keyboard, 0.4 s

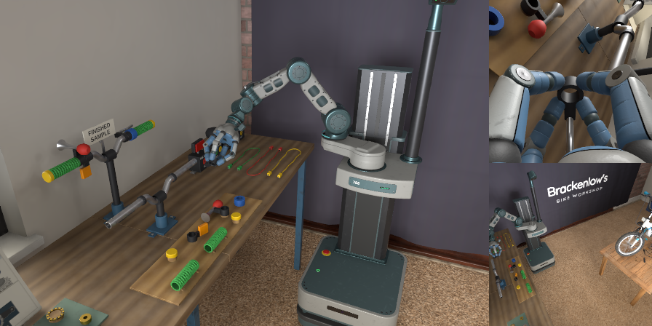R -127 628 1392, -42 59 -69, -90 -18 39, 27, tips 0 -23 157, 23 0 157, 0 23 157, -23 0 157. Base. Camera 1570, -1 42 91, 100 2 0

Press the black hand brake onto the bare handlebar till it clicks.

> a22 r5 w10 k8 q7 j20 x15
